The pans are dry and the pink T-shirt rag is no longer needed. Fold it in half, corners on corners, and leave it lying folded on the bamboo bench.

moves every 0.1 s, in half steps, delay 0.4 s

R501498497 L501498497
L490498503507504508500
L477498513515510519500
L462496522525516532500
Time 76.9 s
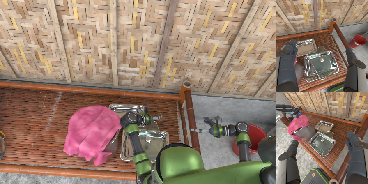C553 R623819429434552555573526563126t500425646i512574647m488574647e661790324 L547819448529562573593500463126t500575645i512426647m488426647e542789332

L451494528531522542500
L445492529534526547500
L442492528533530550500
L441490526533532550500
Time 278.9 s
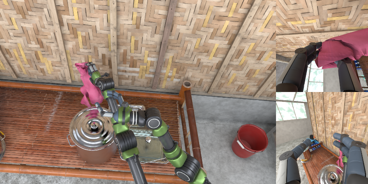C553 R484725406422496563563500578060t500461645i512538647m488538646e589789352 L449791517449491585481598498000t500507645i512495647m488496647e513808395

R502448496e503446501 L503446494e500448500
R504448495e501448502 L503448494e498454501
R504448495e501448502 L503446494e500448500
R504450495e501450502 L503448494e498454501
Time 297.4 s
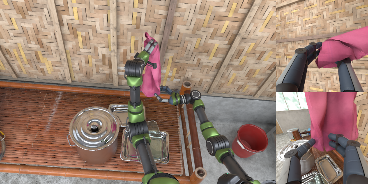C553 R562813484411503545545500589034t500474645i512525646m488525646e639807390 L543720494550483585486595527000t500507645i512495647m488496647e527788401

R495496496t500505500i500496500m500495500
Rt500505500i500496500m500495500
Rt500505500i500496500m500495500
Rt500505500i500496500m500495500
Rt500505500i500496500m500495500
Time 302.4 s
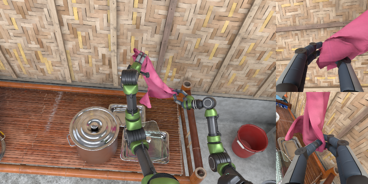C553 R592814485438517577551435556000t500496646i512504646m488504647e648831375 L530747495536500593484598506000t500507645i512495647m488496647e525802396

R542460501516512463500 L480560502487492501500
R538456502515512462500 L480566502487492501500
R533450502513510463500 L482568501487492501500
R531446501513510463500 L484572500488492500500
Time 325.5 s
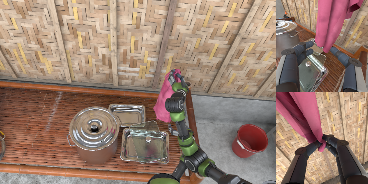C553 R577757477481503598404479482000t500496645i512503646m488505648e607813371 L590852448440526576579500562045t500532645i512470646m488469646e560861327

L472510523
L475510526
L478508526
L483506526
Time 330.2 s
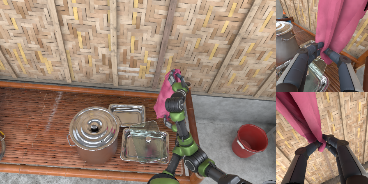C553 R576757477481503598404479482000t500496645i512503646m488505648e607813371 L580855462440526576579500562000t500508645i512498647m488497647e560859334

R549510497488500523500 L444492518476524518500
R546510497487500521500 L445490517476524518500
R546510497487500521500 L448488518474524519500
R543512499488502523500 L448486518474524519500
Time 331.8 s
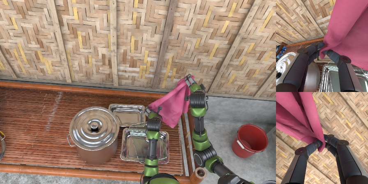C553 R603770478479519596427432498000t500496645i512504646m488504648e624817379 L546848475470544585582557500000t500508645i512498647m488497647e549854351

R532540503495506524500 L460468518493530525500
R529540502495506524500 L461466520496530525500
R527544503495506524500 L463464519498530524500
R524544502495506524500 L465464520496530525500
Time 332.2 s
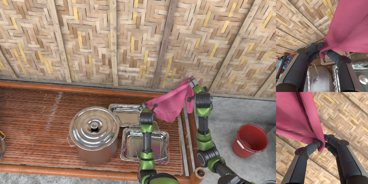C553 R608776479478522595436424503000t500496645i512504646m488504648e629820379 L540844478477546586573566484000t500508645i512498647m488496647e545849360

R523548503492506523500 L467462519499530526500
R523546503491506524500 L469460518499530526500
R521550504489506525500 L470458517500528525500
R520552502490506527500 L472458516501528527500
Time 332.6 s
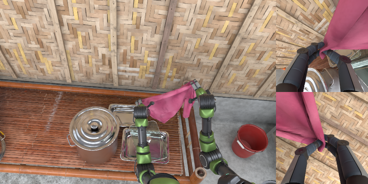C553 R613784480479522595447416507000t500496645i512504646m488504648e634825377 L533839482486546588559575470000t500508645i512498647m488496647e540845366

R518554503489508525500 L477456516506528527500
R515554503487508526500 L478456517509526527500
R514554504486510524500 L481454515511526528500
R511556503484510525500 L483452514511526528500
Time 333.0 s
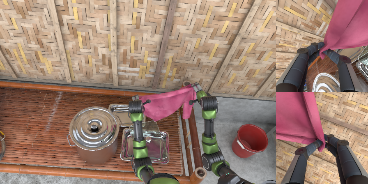C553 R616792481479524595460410514000t500496645i512504646m488504648e638828376 L527832485495545589540583460000t500508645i512498647m488496647e536839372

R509558504484510525500 L486452512510526529500
R509556504483510523500 L488452511509524527500
R508550502484510521500 L492458509508522526500
R505540501487508517500 L493464508506518522500
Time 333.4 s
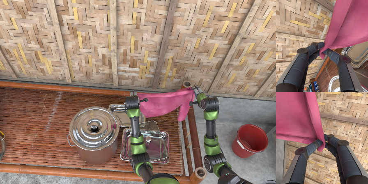C553 R618802482480528594475406523000t500497645i512505646m488504647e641831374 L524825488503540591519589460000t500508645i512498647m488496647e534836376

R504526500491504512500 L498476504
hold
L501494497501502502500
hold
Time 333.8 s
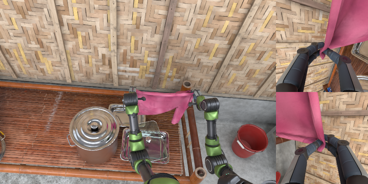C553 R620812483482535592489406533000t500497645i512505646m488504647e643832373 L521817491510537592499593463000t500508645i512498647m488496647e532832379

R501498497
hold
hold
R502498499 L503496498
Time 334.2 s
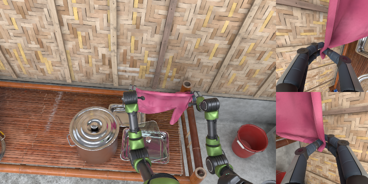C553 R620815483481537591493407536000t500497645i512505646m488504647e644832373 L521815491512537592494593464000t500508645i512498647m488496647e532831380

hold
R502498499
hold
hold
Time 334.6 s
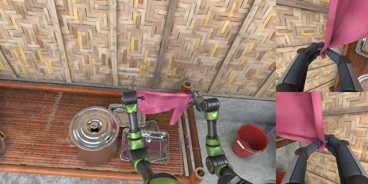C553 R620815483481537591493407536000t500497645i512505646m488504647e644832373 L521815491512537592494593464000t500508645i512498647m488496647e532831380

hold
hold
hold
hold
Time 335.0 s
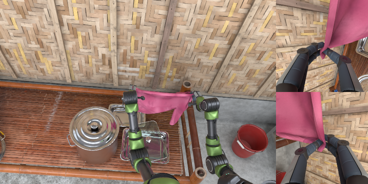C553 R620815484481537591493407536000t500497645i512505646m488504647e644832374 L521815491512537592494593464000t500508645i512498647m488496647e532831380

hold
hold
hold
hold
hold
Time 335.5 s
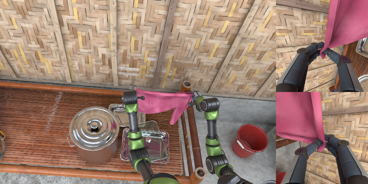C553 R620815484481537591493407536000t500497645i512505646m488504647e644832374 L521815491512537592494593464000t500508645i512498647m488496647e532831380

hold
R502474496508496493500 L506506494500496491500
R505448497515490487500 L513514490499492482500
R507424496520482479500 L518520487497490474500
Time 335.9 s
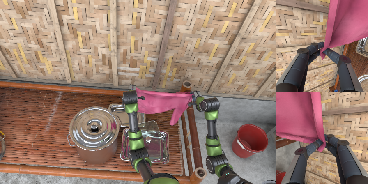C553 R620815484481537591493407536000t500497645i512505646m488504647e644832374 L521815491512537592494593464000t500508645i512498647m488496647e532831380

R508412493523480475500 L524522486497488470500
R508406493524478473500 L531524485495488466500
R505406493523478471500 L534526483494488465500
R503406494522478469500 L536524479493488463500
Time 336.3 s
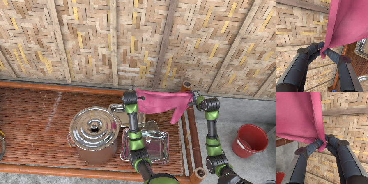C553 R620808483479532592485405529000t500497645i512505646m488504647e643831374 L523817491511536593503593463000t500508645i512498647m488496647e532833378

R503406494520478470500 L540524477493486463500
R501406493518476471500 L543522475492484466500
R498408492518474471500 L549524472492484466500
R493410492519474473500 L553520472495484466500
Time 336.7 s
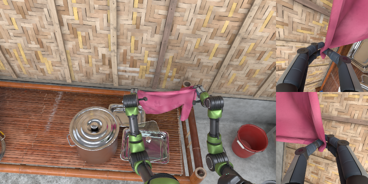C553 R620792483471524593466407513000t500497645i512504646m488504648e643827378 L528822488512537592525589461000t500508645i512498647m488497647e533836375

R489414493521474472500 L555520471496484465500
R486418492522474474500 L557516470497484467500
R483422491525476474500 L557514467499484466500
R482426492526476476500 L559508466500484468500
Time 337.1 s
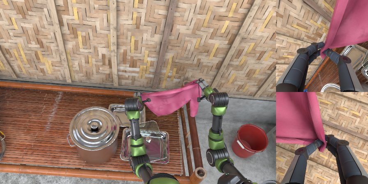C553 R620776482461520590450414497000t500497645i512504646m488504648e643821383 L536826484511539591547579461000t500508645i512498647m488497647e536840371

R479428491527476475500 L562504467502484467500
R479430491528476477500 L564500466503486468500
R476432491529476479500 L566500467504486468500
R476436491529476479500 L566498467504486468500
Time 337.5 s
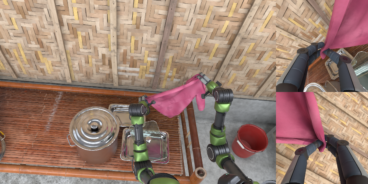C553 R617764481452515586440423480000t500497645i512503646m488505648e642815386 L544829480510538592563569465000t500508645i512498647m488497647e540846364

R473438490529476479500 L568500466504486466500
R472442491529476479500 L567498464504486468500
R469446490529476479500 L567500464504486468500
R467450491529476479500 L570498465504486468500
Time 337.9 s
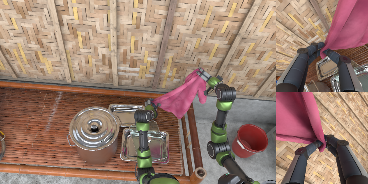C553 R612751480440508579434439456000t500497645i512503646m488505648e642812388 L557829474508535594580554473000t500508645i512498647m488497647e544851356

R467452491530476480500 L571496464504488466500
R467458491530476480500 L572494461504488466500
R466462489531476482500 L572490461504490466500
R465466490530476483500 L572488461504490468500
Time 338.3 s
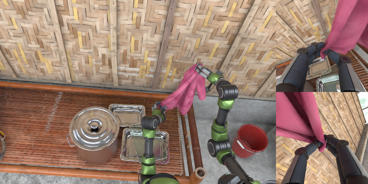C553 R606741478430504571435456438000t500497645i512503646m488505648e642808390 L568829468506531595591537482000t500507645i512498647m488497647e549855348

R465470490530476483500 L569486463503490468500
R468476493526480485500 L559486466503492473500
R475484493521484488500 L547488473503492477500
R485490495512490493500 L530492483
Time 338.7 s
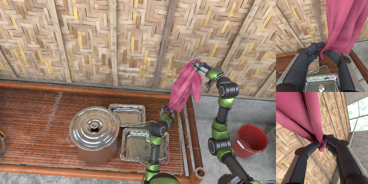C553 R600735477420500561441476423000t500497645i512503646m488505648e642807390 L581828462505528596598518489000t500507645i512498647m488497647e552858340

R493494495 L516496491501498493500
R498498497502498499500 L504498495
L501498497
hold
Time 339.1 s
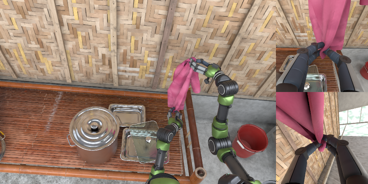C553 R595732476415500553448490415000t500497645i512503646m488505648e642805391 L589826458505526596600505494000t500507645i512498647m488497647e554860335

hold
hold
hold
L499500498
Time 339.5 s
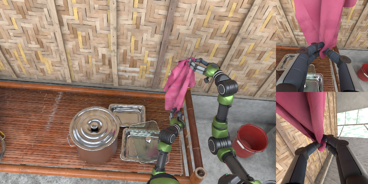C553 R595732476414500551449491414000t500497645i512503646m488505648e642805391 L590826457505526596600503494000t500507645i512498647m488497647e554860335

hold
hold
hold
hold
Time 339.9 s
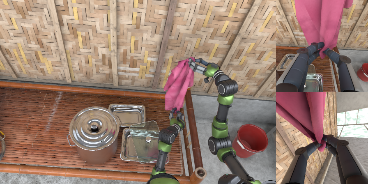C553 R595732476414500551449491414000t500497645i512503646m488505648e642805391 L590826457505526596600504494000t500507645i512498647m488497647e554860335

hold
hold
hold
hold
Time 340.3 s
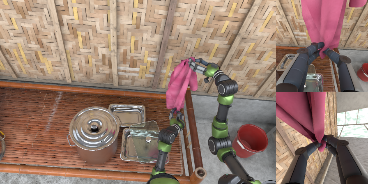C553 R595732476414500551449491414000t500497645i512503646m488505648e642805391 L590826457505526596600504494000t500507645i512498647m488497647e554860335

hold
R501496497 L501498497t500477486i500519489m500518490
L500498496501500497500t500501498i500494499m500493499
L501498493t500526502i500467501m500466501
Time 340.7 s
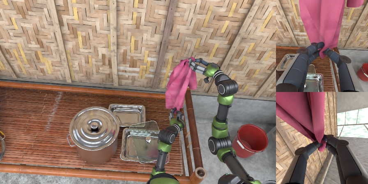C553 R595732476414500551449491414000t500497645i512503646m488505648e642805391 L590826457505526596600504494000t500507645i512498647m488497647e554860335

R501496497 L501498493501498497500t500540501i500460500m500460500
R501494497 L500498491501498497500t500537501i500466500m500467500
L499498489i500478498m500479498
R501494497 L500500488501500497500t500508499m500490499
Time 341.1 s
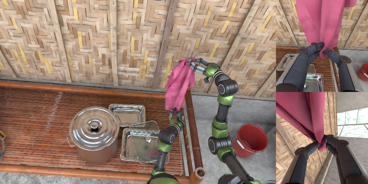C553 R595731476414500551449491414000t500497645i512503646m488505648e642805391 L590826457505526596600503494000t500508644i512495647m488494646e554860334

L499500487
R501494497 L499500482501500497500
R501494497 L497500474501502497500
R502492496502498499500 L496500461503504498500
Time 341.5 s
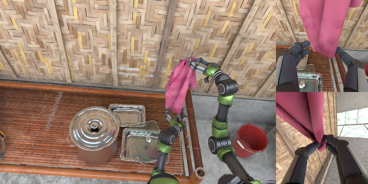C553 R595731476414500551449491414000t500497645i512503646m488505648e642805391 L590826455505526597600501495078t500549646i512454647m488454647e553860333

R501492495502496499500 L494502446509508500500
R502490496 L490504430512510500500
R501490497500494500500 L486506423512510500500
R501490497500490500500 L473508428512516498500
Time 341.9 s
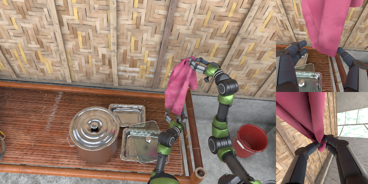C553 R595730476414500551449491414000t500497645i512503646m488505648e642804391 L589827452506525597600500494080t500549646i512452647m488452647e553861329

R502492499502486499500 L462510441516524496500
R504494500503480498500 L449510460518530495500
R505494501503476498500 L439510475519532494500
R504494500504474500500 L430508487521534493500
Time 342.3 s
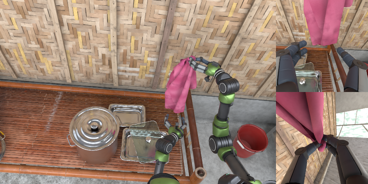C553 R595729476412500548452492413000t500496645i512503646m488505648e643803392 L587828439512519597599500487080t500549646i512452647m488452647e549863315

R506494499504474500500 L423508491521536493500
R504494500506474499500 L414504494521536493500
R504494500506474499500 L410504496521536493500
R503494498503476498500 L413502501520534491500
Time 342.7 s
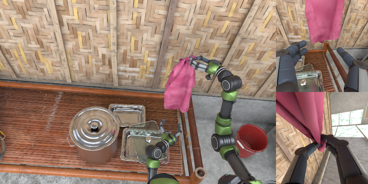C553 R595728476407500536464493407000t500496645i512502645m488505648e647800394 L578830434531508595595499469080t500549646i512452647m488452647e549863309

R502496499503476498500 L421502506520534486500
R502496499502478499500 L432500518519532485500
R502494499503478501500 L441498529518532483500
R502496499503476501500 L441496545517528481500
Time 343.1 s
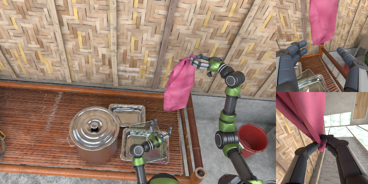C553 R595727476402500522479496402000t500496645i512502645m488505648e651796396 L563831433551494586586500449080t500549646i512452647m488452647e546863317

R502494499504472500500 L436494562516524479500
R503494501504472500500 L435490576511514480500
R504492500504474500500 L441488587507504480500
R503494498503478501500 L453488580502498483500
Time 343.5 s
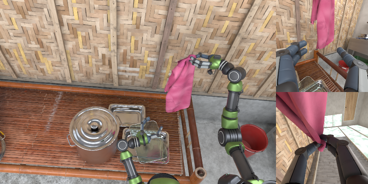C553 R595727476401500510490497401000t500496645i512502645m488505648e653791397 L553830436564481575576499435080t500549646i512452647m488452647e539860332

R502494496503482501500 L466490565500494488500
L481494539501496493500
hold
L499498503
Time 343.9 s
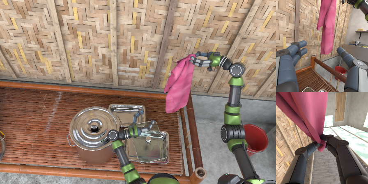C553 R595726476400500494506500400000t500496645i512502645m488504648e655784399 L542829450566468568570494429080t500549646i512452647m488452647e530853348

hold
hold
hold
hold
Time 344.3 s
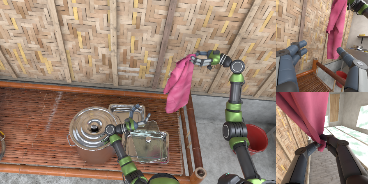C553 R595726476401500488512500401000t500496645i512503645m488504648e656782399 L538828457564465568571491430080t500549646i512452647m488452647e528851353

hold
hold
hold
hold
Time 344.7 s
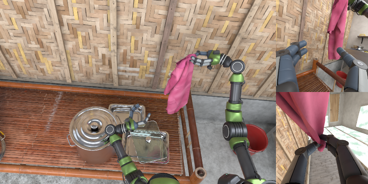C553 R595726476401500488512500401000t500496645i512503645m488504648e656782399 L538828457564465569571491430080t500549646i512452647m488452647e528851353

hold
hold
hold
hold
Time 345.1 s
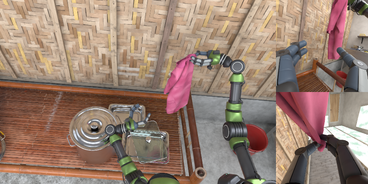C553 R595726476401500488512500401000t500496645i512503645m488504648e656782399 L538828457564465569571491430080t500549646i512452647m488452647e528851353

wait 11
R501496493502498496500 L502492503509496504500t500502500i500498500m500498500
R500494488507498492500 L502486508519492510500t500510500i500490500m500490500
R500490484511496487500 L504478511531488514500t500518500i500482500m500481500
R498488480512496484500 L504474511537484516500t500520501i500481501m500478500
R497486479512496484500 L504474511540484518500
R498486476510494485500 L503474510540482518500t500509499i500491499m500492499
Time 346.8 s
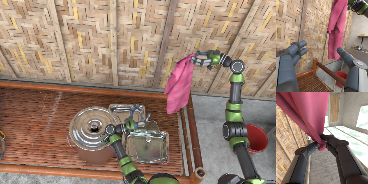C553 R595726476401502487513501401000t500496645i512503645m488505648e655781399 L538827457563463568572496431086t500552646i512449647m488449647e528850353

R497484474510494485500 L505474509540484518500
R497484474510494485500 L504476507539484517500m500499500
R497484474509494488500 L506476506541484516500i500499500
R499482473509492488500 L506476506541484516500
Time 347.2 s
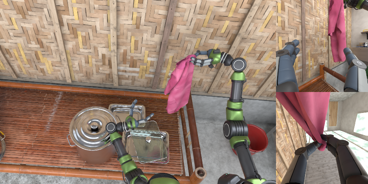C553 R595724473402512485516507401000t500496645i512502645m488505648e655777400 L539823460561454565578519440126t500573646i512429647m488427647e528849356

R499484473508492491500 L507478505543484515500
R499484473508492491500 L506480503543484515500
R497486474507492492500 L506482503543484515500
R497486474505492493500 L505482501542484513500
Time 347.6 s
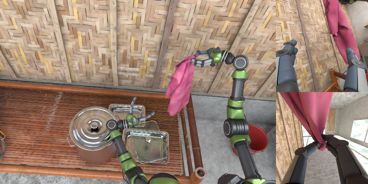C553 R594722469404521482520511403000t500496645i512502645m488505648e654773400 L539819461560445558580539455126t500575645i512426646m488426646e527848358

R497488474503490494500 L505484501542484513500
R497486474504490495500 L505486501541484511500
R497486474502490496500 L507486501543482510500
R497486474502490496500 L509488500543482510500
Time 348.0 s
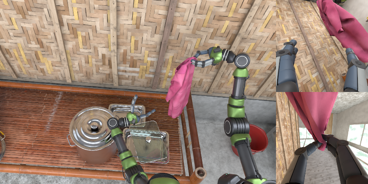C553 R593720465406526479525513404000t500496645i512502645m488505648e654770400 L540816462560437550579554472126t500575645i512426647m488426647e527846360

R497488474501490497500 L508490498543482510500
R497488474501490497500 L508490498543482510500
R497488474500490500500 L510492497543482507500
R497490474498490501500 L511492496543482507500
